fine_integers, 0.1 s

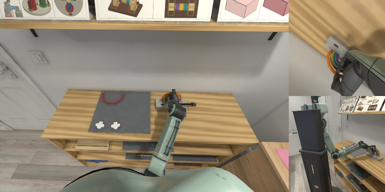R 431 -578 132, 75 -66 6, 5 -4 -100, 0, tips 23 42 129, 25 68 130, 8 54 78, -13 51 69. Base. Head -40 49. Camera 90 -50 789, 50 -41 -76, -64 -77 0
43099,-57825,13207,-7469,16565,-17556,0,2257,4182,12916,2451,6788,13038,826,5351,7768,-1345,5112,6896,0,0,0,-6897,8604

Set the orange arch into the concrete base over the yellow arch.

43091,-57819,13215,-7470,16571,-17551,0,2298,4504,12800,2503,6431,12859,821,5304,7845,-1344,5120,6898,-2,1,-2,-6889,8603
